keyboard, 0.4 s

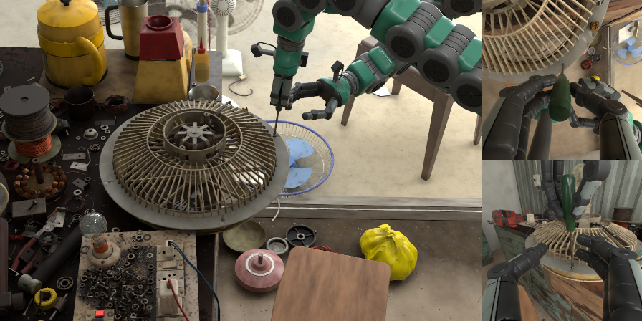R 166 1027 1309, -77 -1 -64, -64 -4 77, 40, tips 0 -29 145, 12 28 146, -12 27 147. L 120 978 1287, -6 100 4, 25 -2 97, 11, tips 0 16 144, 12 -14 146, -12 -10 146. Camera 1163, 2 67 74, 100 -3 0

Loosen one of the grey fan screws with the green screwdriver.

L> d1 r5 w1 q8 x11
